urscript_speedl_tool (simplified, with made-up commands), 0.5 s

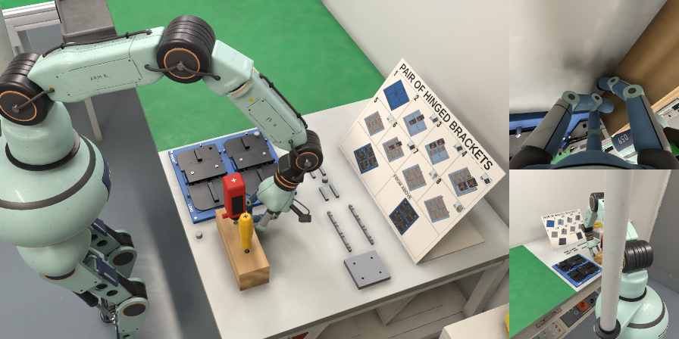R -1 1115 825, -43 89 -15, -84 -46 -29, 22, tips 0 22 119, 14 9 148, -17 10 149. Base. Camera 1927, 0 74 67, 100 1 0

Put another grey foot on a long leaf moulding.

speedl(in_tool([0.001, -0.019, -0.018, 0.00, 0.00, 0.00]), a=5)
rq_move(221)
set_thumb([0.000, 0.000, 0.000])
set_index([-0.002, 0.001, 0.000])
set_middle([0.000, 0.000, 0.000])
set_base([0.000, 0.000, 0.000])
